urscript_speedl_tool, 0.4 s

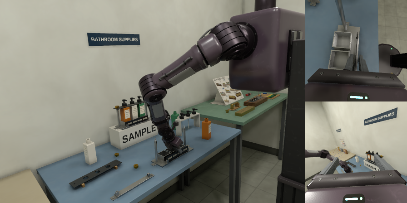R 397 5 1212, -99 7 -8, -8 12 99, 110. L 116 548 1070, 40 84 37, 68 0 -74, 16. Base. Camera 589, -1 22 98, 100 7 0

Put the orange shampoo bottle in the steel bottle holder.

speedl(in_tool([0.000, 0.000, 0.000, 0.00, 0.00, 0.00]), a=5) # right
rq_move(0) # right
speedl(in_tool([0.047, -0.017, -0.181, 0.20, 0.04, -0.30]), a=5) # left
rq_move(125) # left
set_base([0.000, 0.000, 0.000])
